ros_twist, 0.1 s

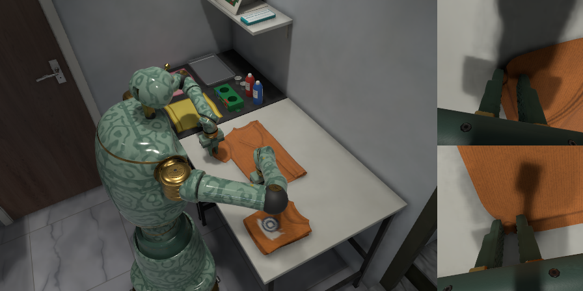R 447 -199 815, 0 1 -100, 100 0 0, 17. L 356 114 814, 0 0 -100, 100 0 0, 18. Base. Camera -41 -961 1990, 26 66 -70, 89 -44 -8

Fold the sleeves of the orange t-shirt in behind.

right_twist: {linear: {x: 0.015, y: 0.002, z: 0.000}, angular: {x: 0.00, y: 0.00, z: 0.00}}
right_gripper: {position: 0.014}
left_twist: {linear: {x: 0.015, y: -0.001, z: 0.000}, angular: {x: 0.03, y: 0.02, z: 0.00}}
left_gripper: {position: 0.014}
cmd_vel: {linear: {x: 0.000, y: 0.000}, angular: {z: 0.00}}
